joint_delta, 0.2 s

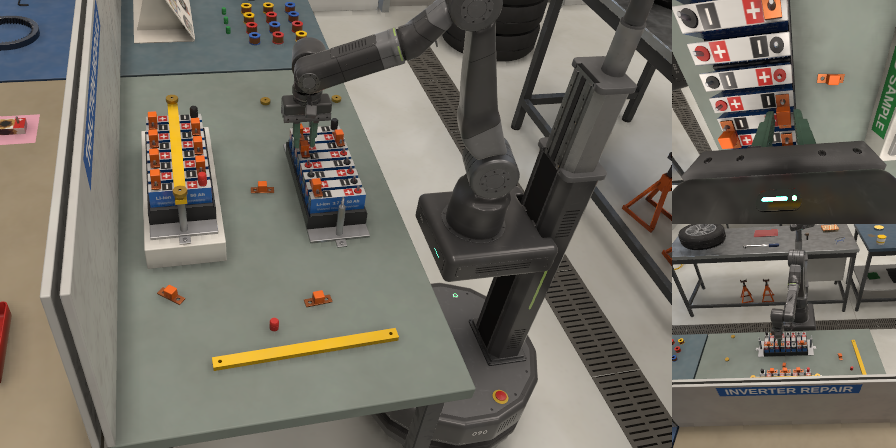R joints 11 25 89 0 66 -100, 488 -146 116, 0 0 -100, 100 0 0, 27. Torso joints 407. Base. Camera 765 1121 1067, -21 -70 -68, -97 21 8

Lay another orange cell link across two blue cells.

R495499463500539610507 B500500500
